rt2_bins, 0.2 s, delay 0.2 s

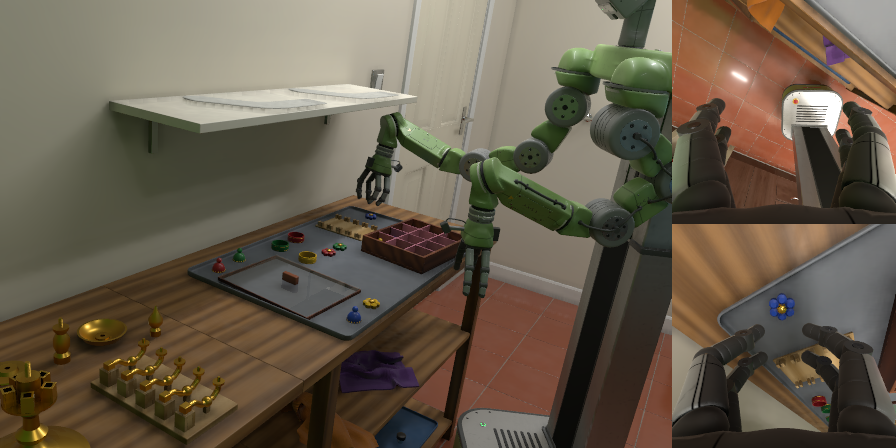R 599 -393 77, 19 14 -97, -56 83 1, 41, tips 18 -29 147, 18 28 147, -18 29 146, -18 -29 147. L 363 217 86, 0 0 -100, 0 -100 0, 126, tips 18 74 147, 18 -74 147, -18 -74 147, -18 74 147. Base. Camera 688 1586 657, 1 -95 -33, -99 -4 11

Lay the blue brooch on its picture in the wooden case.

0 128 128 128 128 128 128 171 128 128 128 128 128 128 128 128 128 128 128 128 128 128 128 128 128 128 0 128 128 128 128 128 128 128 128 128 128 128 128 128 128 128
